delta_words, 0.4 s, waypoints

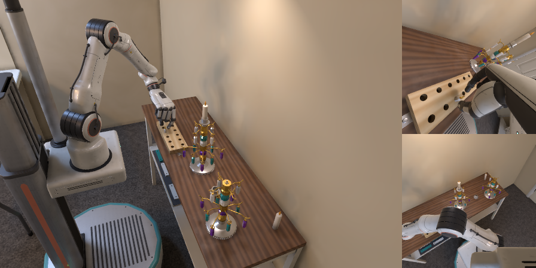R -175 861 1214, -12 97 -22, 77 -5 -63, 13, tips 30 42 177, 30 95 177, 7 57 91, -14 54 84, -30 53 77. Base. Camera 945, 2 60 80, 100 -3 0

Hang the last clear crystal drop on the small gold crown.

R down 28 away 1 tipaway 0 close 1t500500500i500501500m500500500r500500499l501500500
